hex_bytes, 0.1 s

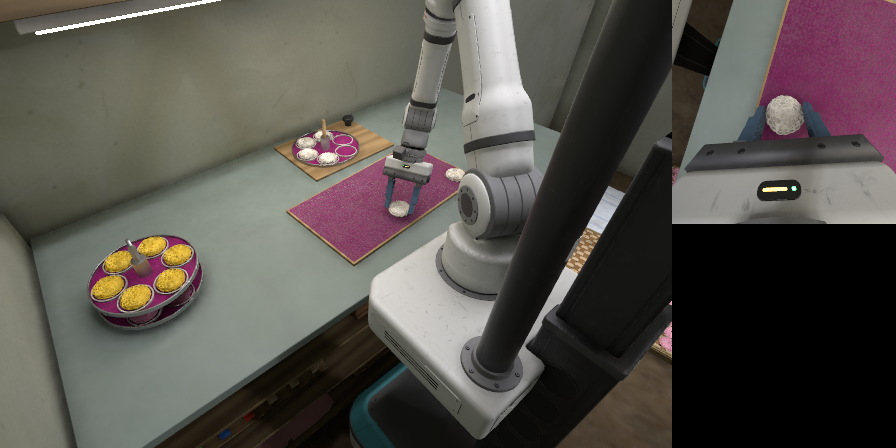R 140 631 768, -20 91 -37, -89 -1 45, 53. Base. Camera 1469, -3 67 74, 100 4 0

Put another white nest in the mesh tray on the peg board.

7C38927607C87FE8748C3800800800
